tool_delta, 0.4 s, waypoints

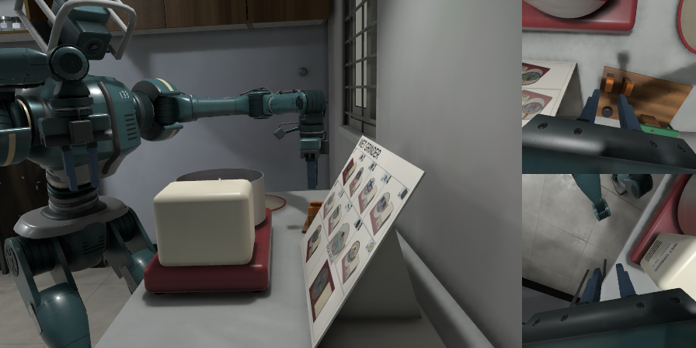R -331 150 718, 0 100 1, 80 -1 60, 26. L 125 245 1031, 0 100 -1, 24 1 97, 32. Base. Camera 379, -1 20 98, 100 5 0

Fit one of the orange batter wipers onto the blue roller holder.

R500500500 L497501575500500499500 B500500500
